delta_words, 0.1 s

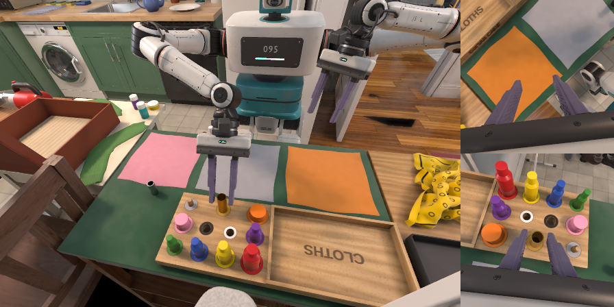R -44 471 311, -9 82 -56, -99 0 15, 39. L 260 375 537, -25 94 -23, -68 0 73, 62. Base. Camera 553, -3 70 71, 100 5 0

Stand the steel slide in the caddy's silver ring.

R up 23 away 11 L right 0 B500500500
